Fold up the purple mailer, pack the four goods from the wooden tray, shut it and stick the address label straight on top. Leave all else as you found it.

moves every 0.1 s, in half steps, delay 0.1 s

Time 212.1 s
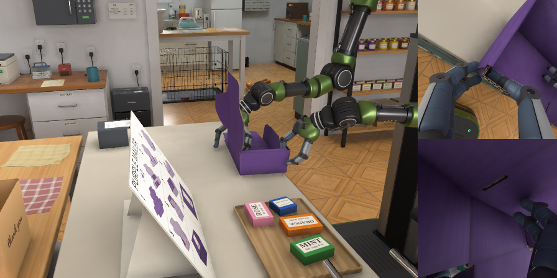C520 R517626572472578444589499453092t500446645i512559644m488551646e628574629 L562621532443581486442472576011t500509641i512479648m488484644e690577532

hold
L506508511
hold
L506506509t500492497i500514495m500511497
L504504504t500499500i500500501m500501500
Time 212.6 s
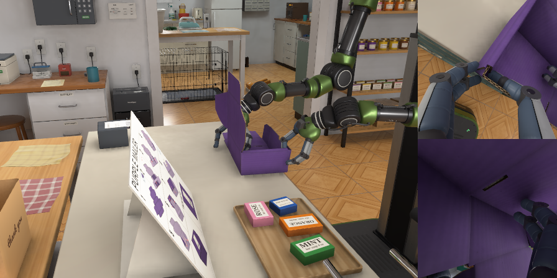C520 R517626572472578444588499453092t500446645i512560644m488551646e628574629 L562621533443581486441471576011t500510641i512479648m488484644e690577532

L504502499t500501500i500498500m500499500
L504502496t500502500i500498500m500497500
L504500490t500502500i500498499m500497500
L504498487
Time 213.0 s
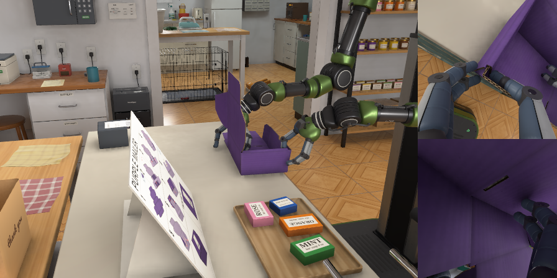C520 R517626573471578444588498453093t500446645i512561644m488551646e628574629 L562620533442581487442471576017t500513642i512476648m488482644e690577533

L504496487t500500499m500499500
L504498487m500502500
L503498489m500502500
Lt500496498
